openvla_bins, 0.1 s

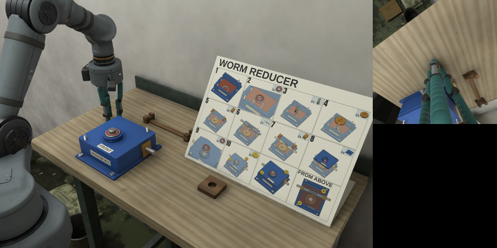R -245 -20 1165, 1 84 54, 45 -49 75, 29. Camera 629, -1 -84 -54

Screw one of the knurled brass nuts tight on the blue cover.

130 119 121 130 127 126 35
